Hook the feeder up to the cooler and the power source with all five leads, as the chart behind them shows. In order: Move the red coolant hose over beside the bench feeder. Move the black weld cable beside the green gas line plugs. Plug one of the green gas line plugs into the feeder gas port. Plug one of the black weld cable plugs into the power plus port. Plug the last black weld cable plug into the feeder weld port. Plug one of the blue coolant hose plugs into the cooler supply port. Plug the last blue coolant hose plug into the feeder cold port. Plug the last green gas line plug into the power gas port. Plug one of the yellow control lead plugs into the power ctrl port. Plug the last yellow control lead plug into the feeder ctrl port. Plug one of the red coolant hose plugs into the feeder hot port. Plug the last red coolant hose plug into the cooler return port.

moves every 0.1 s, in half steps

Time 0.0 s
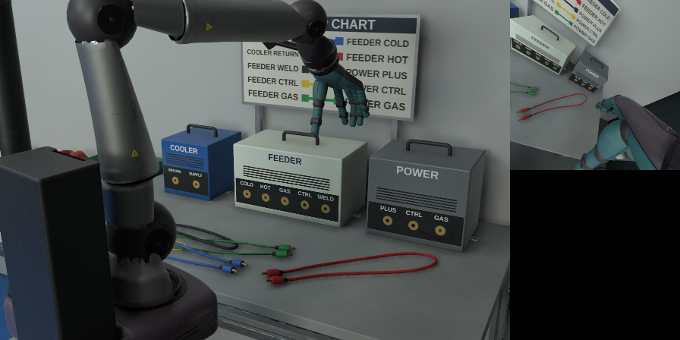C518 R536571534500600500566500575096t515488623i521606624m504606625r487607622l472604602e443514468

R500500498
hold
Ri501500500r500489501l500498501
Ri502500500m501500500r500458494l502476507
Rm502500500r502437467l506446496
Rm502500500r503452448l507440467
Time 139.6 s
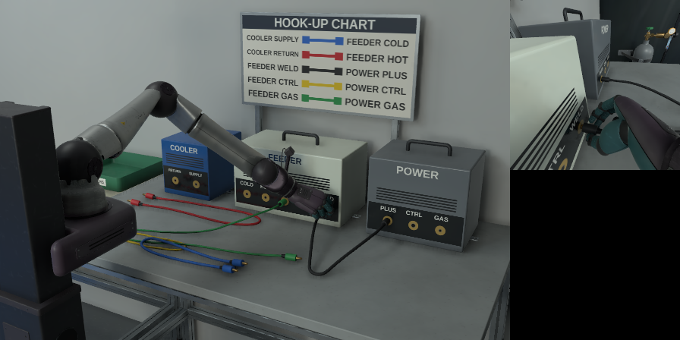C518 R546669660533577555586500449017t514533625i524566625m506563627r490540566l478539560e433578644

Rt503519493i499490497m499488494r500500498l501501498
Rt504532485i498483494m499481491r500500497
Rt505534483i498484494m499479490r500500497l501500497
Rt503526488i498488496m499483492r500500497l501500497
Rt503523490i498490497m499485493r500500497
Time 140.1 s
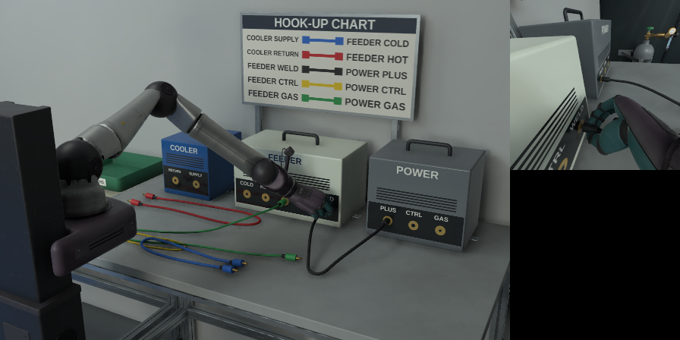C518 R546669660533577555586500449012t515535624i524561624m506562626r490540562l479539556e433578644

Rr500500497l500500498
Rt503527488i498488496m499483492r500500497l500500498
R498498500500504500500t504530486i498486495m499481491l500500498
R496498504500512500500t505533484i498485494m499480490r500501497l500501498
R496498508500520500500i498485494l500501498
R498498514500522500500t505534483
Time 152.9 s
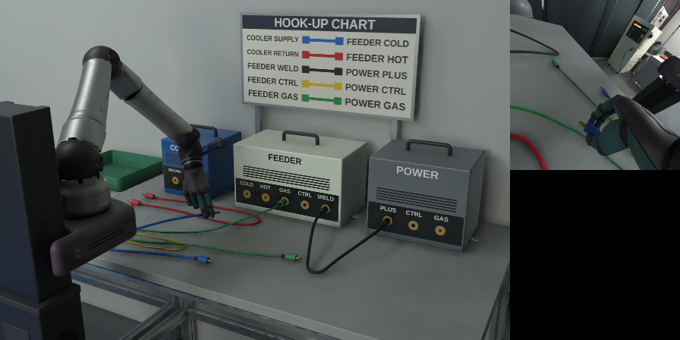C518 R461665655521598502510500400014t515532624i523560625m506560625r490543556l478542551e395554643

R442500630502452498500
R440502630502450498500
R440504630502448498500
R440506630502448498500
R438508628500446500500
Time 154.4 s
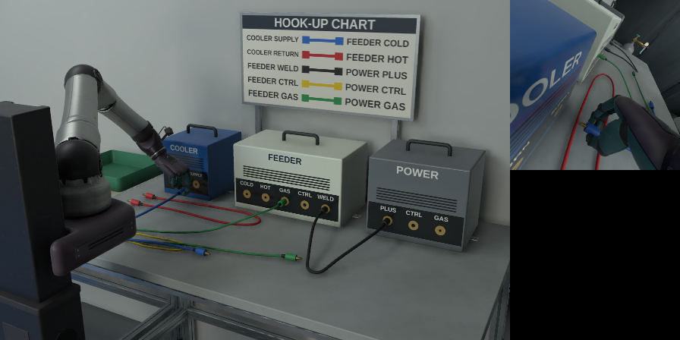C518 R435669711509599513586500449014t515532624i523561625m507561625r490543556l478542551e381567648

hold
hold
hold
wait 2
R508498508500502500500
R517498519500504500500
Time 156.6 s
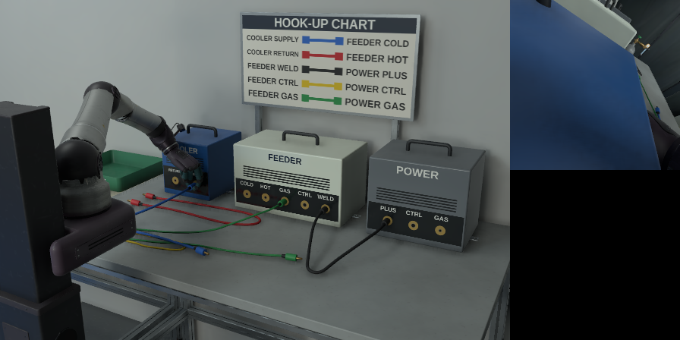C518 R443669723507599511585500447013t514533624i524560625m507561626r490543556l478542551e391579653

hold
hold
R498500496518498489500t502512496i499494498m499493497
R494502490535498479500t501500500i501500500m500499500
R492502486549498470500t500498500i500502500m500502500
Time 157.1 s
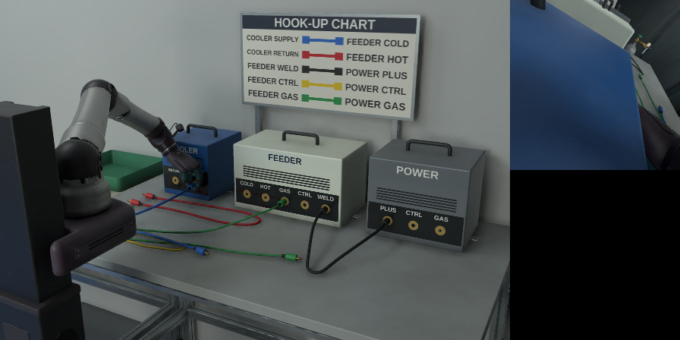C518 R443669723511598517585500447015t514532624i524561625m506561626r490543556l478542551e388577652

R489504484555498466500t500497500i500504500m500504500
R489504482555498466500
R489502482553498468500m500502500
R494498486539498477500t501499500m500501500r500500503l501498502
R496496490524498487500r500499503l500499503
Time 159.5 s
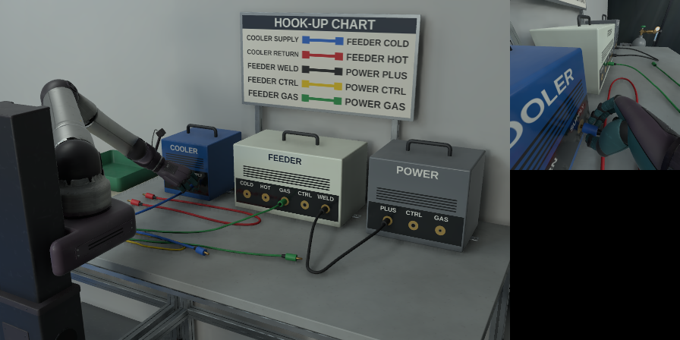C518 R442669721532579552586500449016t515531624i524562625m507561626r490540566l479539560e364576646

Rt501513496i499495498m499494497r500501498l500500499
Rt503526490i498488496m499488494r500500497l500500497
Rt504534484i498484493m499484491r500500497l501500497
Rt504532485r500500497l501501497
Rt504532485i497483493m500483491r500500497l501501497
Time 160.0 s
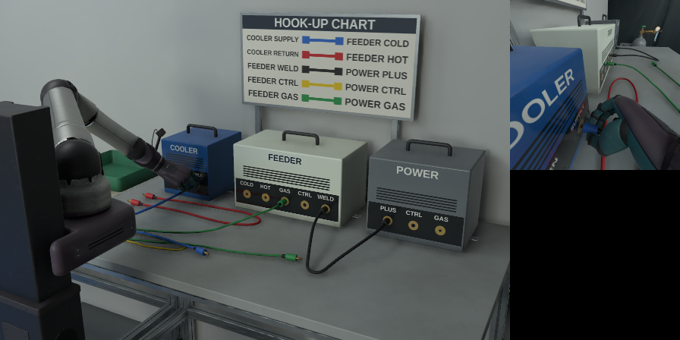C518 R442669721531579553586500449012t515534623i524560624m505560625r490540563l479539556e364576646

Rm501483492r500500497
Rm500483492r500500497l500500498
hold
R500496500500502500500i497484494r500501497l500500498
R500496504498506502500
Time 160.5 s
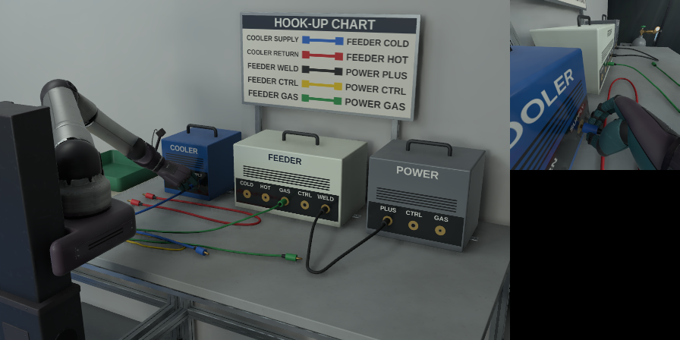C518 R442669721532579552586500449012t515534623i523560625m507560625r490540558l479540553e364576646

R502496508496512502500
R504496512496514502500r499501499l500501499
R505496516496516502500
R507496518498514502500
R507496520500514502500r500502499l500501499
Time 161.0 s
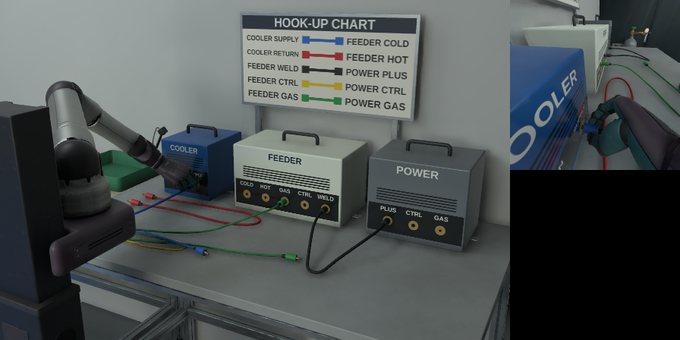C518 R442669722535581547581499441012t513534623i523560625m507561625r490542557l478541552e368578648

R509496522500512502500
R509498522502510502500
hold
R507498518502502500500
hold
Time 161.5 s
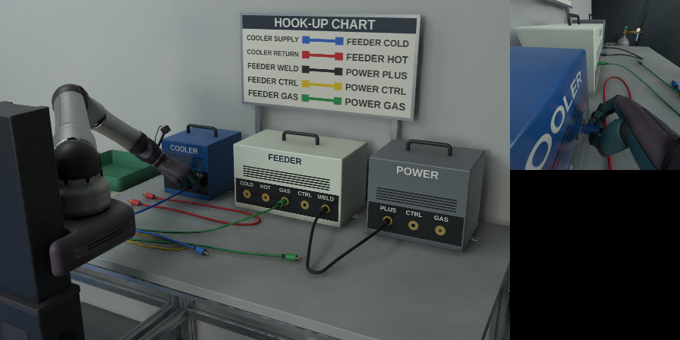C518 R443668724538582544576500436011t511535623i523560625m507562626r490543556l478542551e371580650

hold
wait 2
R506498514
R507498516
hold
R506498514
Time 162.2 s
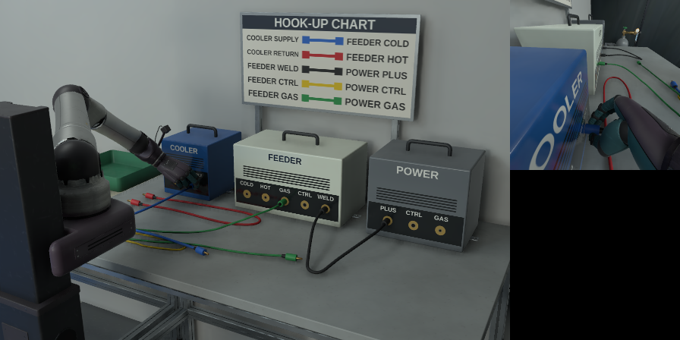C518 R443668724538582544576499435011t510535623i523560625m507563626r490543556l478542551e371581650

R502500502502492500500
R498500490502488500500
R496500488502488500500
hold
hold
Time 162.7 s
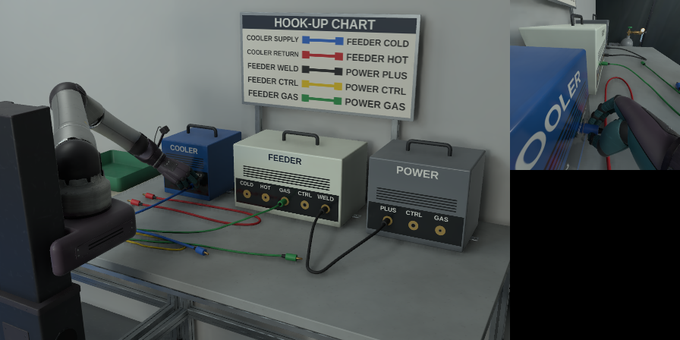C518 R443668723536581546579500439012t512535623i523560625m508562626r490543556l478542551e369579649

hold
hold
Rt505531485m498482491
hold
hold
R496492492t502517494i499492497m498491496
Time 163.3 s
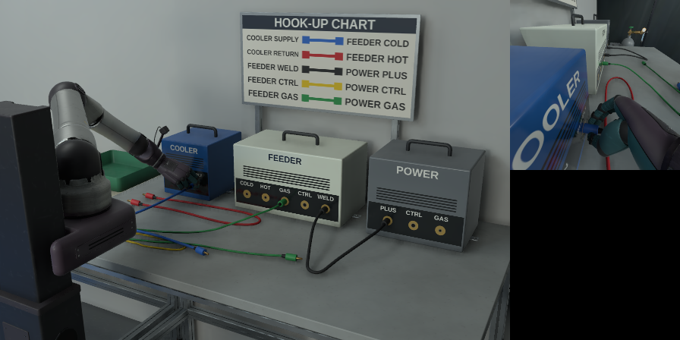C518 R443668723536581547580500440012t513535623i523560625m508562626r490543556l478542551e369578649

R494484486t499500500i499500500m499500500
R487470478t500498500i500502500m500502500
R485454466t500496500i500504500m501504500
R484442444498510502500t500496500m500503499
R487440420496524502500t501495500r500499502l500499501e487434468
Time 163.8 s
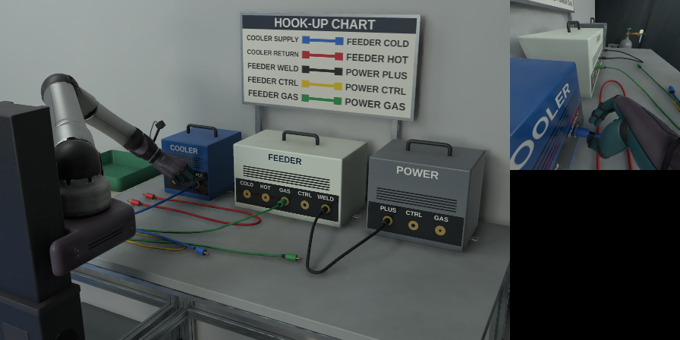C518 R440662718536581545579500438021t513530623i523565625m508567626r490543556l478542551e366572645

R499452394492542506500t501497500i500502500m499501499r500498506l501498505e499442474
R506468378490558508500t502498501m499500500r500499504l500499504e511456484
R516482367488568510500m499500500r500497504l501498503e522470493
R520490363488574510500r500498504l501499504e532476501
R521494361488576512500e536480503
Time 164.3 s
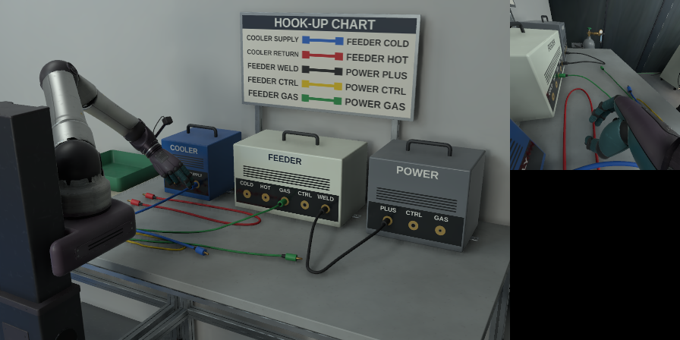C518 R442656694545586524549499413025t515527624i523566625m507567625r490539563l479539557e367563642

R521494361488576514500l500501503e528490505
R523496361491576516500r500500502l500500501e520500507
R523494361493576516500l500500501e516504507
R523496361495576516500r500501501e516508509
R523496361497576516500e530500509
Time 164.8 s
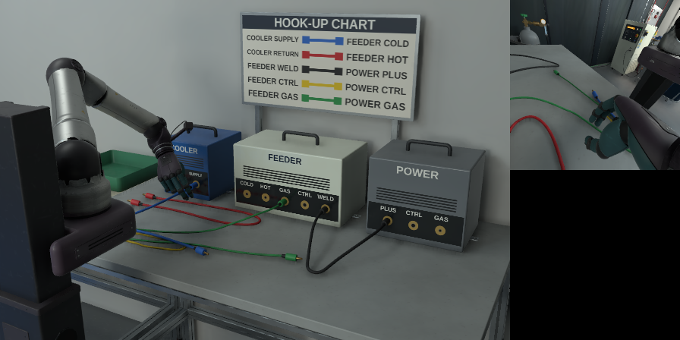C518 R446656666542591497501497400025t515527624i523566625m507567625r490540566l479539559e371561643

R524498363499576518500e536504513
R526500365501574518500e547502514
R526512367503574518500e561504516
R526524373503574516500
R522540383505572516500
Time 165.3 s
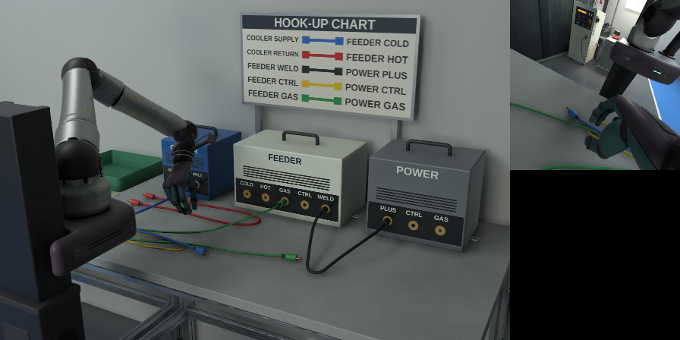C518 R450658640525595481453495412025t515527624i523566625m507567625r490540566l479539559e381562645

R521548395504566514500
R515550415504556512500
R512544436504544508500
R507530460
R505516478502514502500
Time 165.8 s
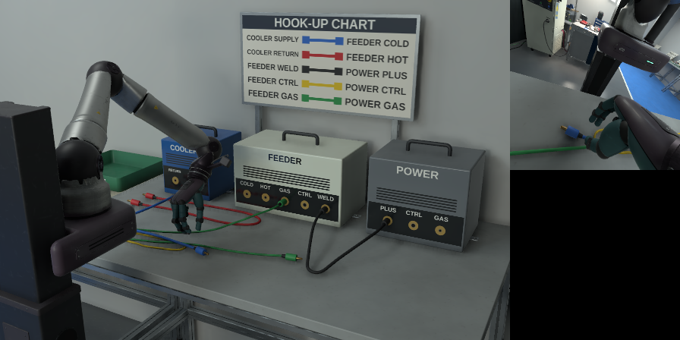C518 R453667626512597477428493431025t515527624i523566625m507567625r490540566l479539559e396565648

hold
hold
hold
R500500498
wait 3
R512510488504498504500
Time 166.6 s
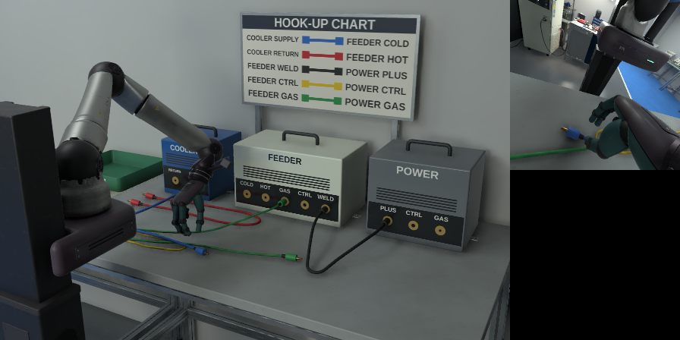C518 R453667626512597477427493432025t515527624i523566625m507567625r490540566l479539559e397565648

R523524477508494506500
R533538467512492508500
R535548465512490508500
R525550473
R515548483506496504500
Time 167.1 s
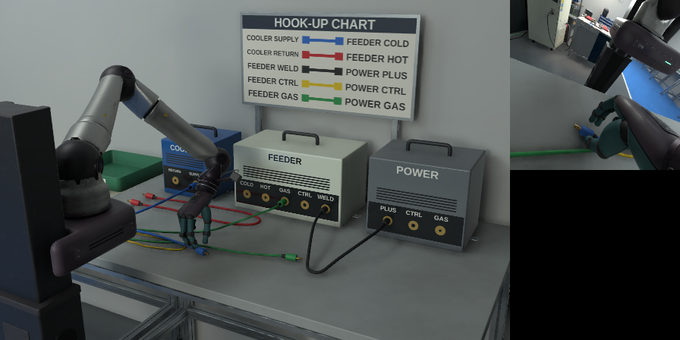C518 R458675621508598484431494428025t515527624i523566625m507567625r490540566l479539559e404568649

R506538494
R502526498
R500514498
hold
hold
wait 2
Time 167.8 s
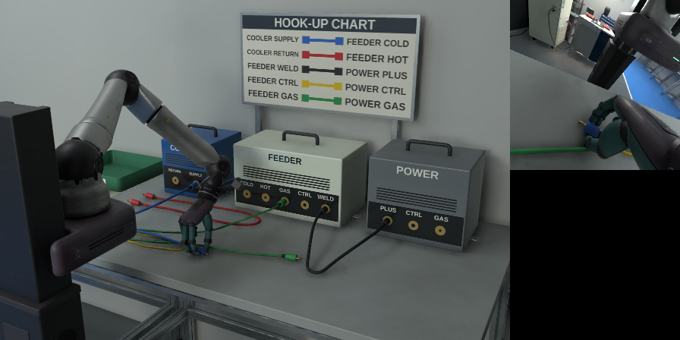C518 R458679621508599485431495428025t515527624i523566625m507567625r490540566l479539559e407571650

R502500498t500505500i500496500m500495500
hold
R502500496t500505500i500496500m500495500
R502500496t500504500i500496500m500495500
Rt500501500i500501500m500499500
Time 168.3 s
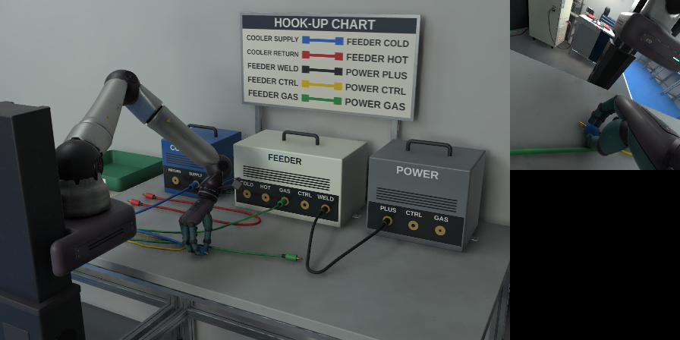C518 R458679621508599485431495428016t515531625i523562625m507562626r490540566l479539559e407571650

Rt501510497i500497499m499496498r500500499l500500499
Rt502519493i499493497m499492496r500500497l501500497
Rt503524490i498489496m499488494
Ri498489496r500500497l501501497
Ri499488496r500500497
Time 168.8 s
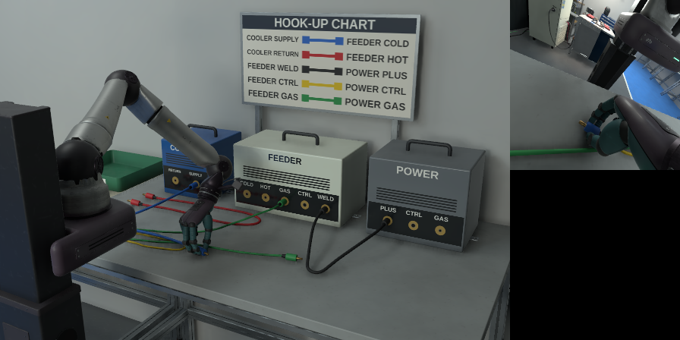C518 R459680620508599485431494428013t515534623i523562625m506561625r490540562l479540556e407571650

Rt502522492i499488496m500488495r500500497l500500498
Rr500500497l500500498
R500498498
R502486500500498500500r500501497l500501498
R502474504500496500500
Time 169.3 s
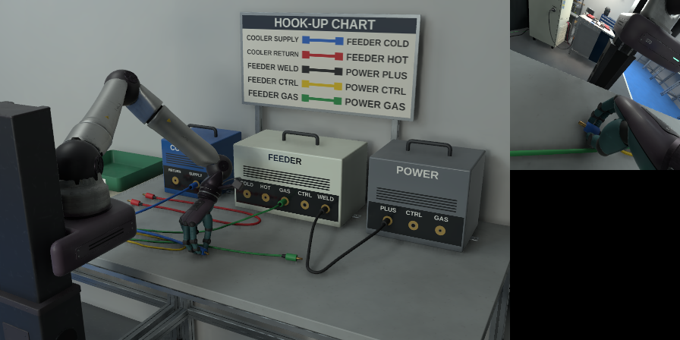C518 R459679621508599485431494427013t515533624i524562625m507561625r490541558l479540553e407571650

R509462516500484498500
R515456532502472498500r499501499l500501499
R522454551502456496500
R528454565502446494500
R530458571502438494500r500501499
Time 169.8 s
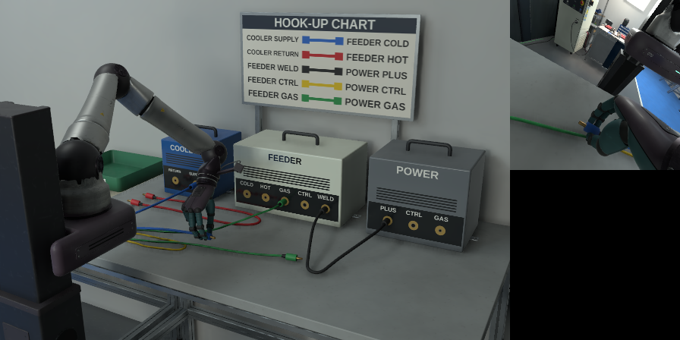C518 R462671629513598488450496413013t515533624i524562625m507561625r490542557l478542552e401566649

R530462573504436494500
R528468575504434496500
R526474575504434496500
R522480575502434496500
R520486575502436496500
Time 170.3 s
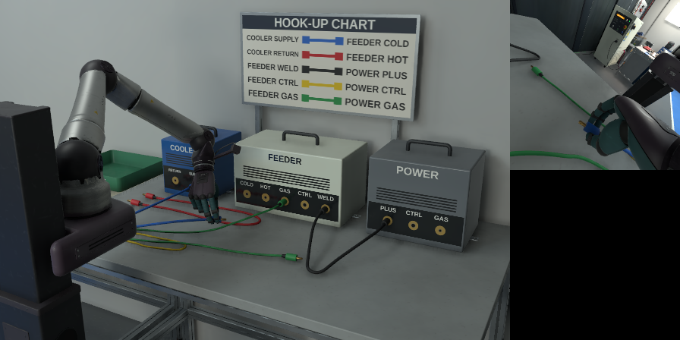C518 R468665644519598498492499400013t516533624i524562625m507561625r490542556l478542551e392564647

R518492575502434496500
R516496575502434496500
R514500574502434498500
R512502574502434498500
R512504574500434498500
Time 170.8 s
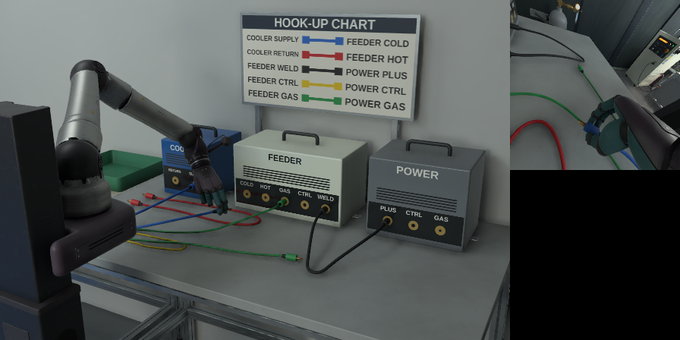C518 R471665659520598507535500406013t516533624i524562625m507560625r490542556l478542551e386564647

R514504574500434498500
R514508572500434500500
R516510568498436502500
R520512565496436504500
R524512563494436504500t499523491r500501500l500500499
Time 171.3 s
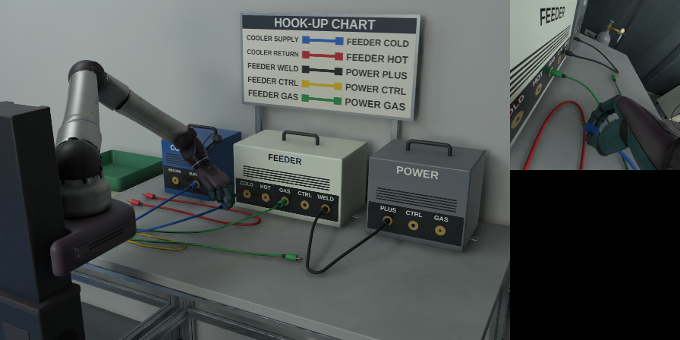C518 R474667674514598513571499430013t517533624i524562625m507560625r490542556l478542551e384564647

R530512559494440504500
R532508557496448504500
R530504547496464502500
R525502535498478502500
R515500522
